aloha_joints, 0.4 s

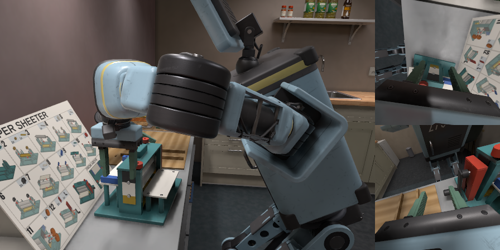R joints 128 10 -137 56 -14 114 -144, 455 -139 109, -91 11 -40, 12 99 0, 55. L joints 149 51 -114 115 -73 83 -37, 455 247 172, -1 0 -100, 100 -10 -1, 60. Torso joints 377. Base. Camera 256 834 471, 5 -96 -27, -100 -6 3
[2.598, 0.894, -1.986, 2.009, -1.271, 1.445, -0.640, 0.54, 2.226, 0.171, -2.394, 0.982, -0.246, 1.984, -2.508, 0.50, 0.377, 0.000, 0.000, 0.000]

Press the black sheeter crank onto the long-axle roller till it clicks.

done
